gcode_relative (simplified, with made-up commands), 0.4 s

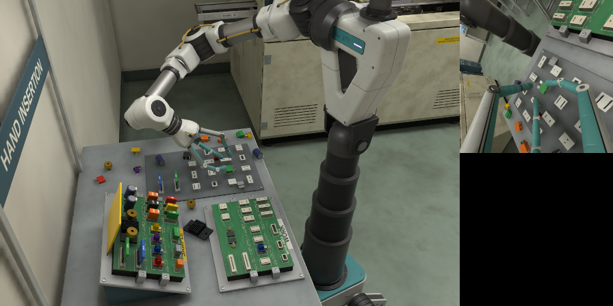R 310 -189 64, -69 16 -71, 68 -20 -71, 35, tips 0 -15 200, 25 14 200, -25 14 200. Base. Camera 758 748 892, -35 -71 -61, -89 45 -1

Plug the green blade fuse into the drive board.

G91 G1 X-2.4 Y-0.8 Z-7.0 A0.5 B0.0 C0.9 S35.1
